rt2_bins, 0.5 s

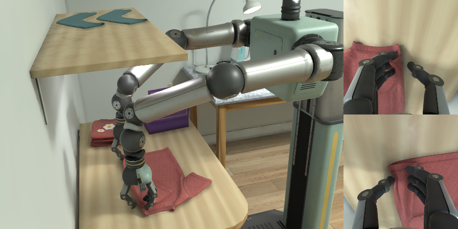R 675 -109 35, 1 -1 -100, -100 1 -1, 28, tips 0 -24 145, 23 19 146, 0 22 146, -23 22 146. L 675 195 29, 0 1 -100, 100 -3 -1, 30, tips 0 24 145, 23 -18 146, 0 -24 147, -23 -20 146. Base. Camera 768 1107 750, -21 -89 -41, -97 25 -5

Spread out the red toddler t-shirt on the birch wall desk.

0 134 128 130 128 128 128 173 128 131 128 128 131 128 128 127 128 128 128 128 133 128 129 128 128 128 167 128 125 128 128 126 128 128 128 128 128 125 128 128 128 128
